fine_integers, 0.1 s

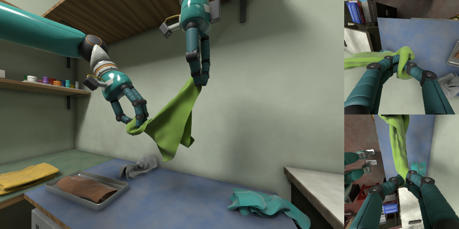R 451 103 1195, 17 0 -98, 98 0 17, 0, tips 0 -3 146, 12 5 148, -12 2 146. L 443 265 1096, 19 -49 -85, 0 86 -50, 0, tips 0 9 147, 12 -9 148, -12 -8 147. Base. Head 26 0. Camera 189 39 1118, 90 43 0, 43 -90 0
45127,10289,119509,21302,21254,1826,0,0,-330,14557,1152,542,14787,-1152,221,14611,44331,26465,109631,-669,28582,-7700,8,0,852,14688,1152,-908,14835,-1152,-823,14749,0,0,0,4490,-2

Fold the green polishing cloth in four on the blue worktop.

45132,10267,119516,21305,21254,1822,0,0,1902,13203,1152,-1421,13722,-1152,-1393,13764,44333,26464,109626,-667,28584,-7691,0,0,-1148,13588,1152,792,14035,-1152,577,14049,1,16,0,4487,0
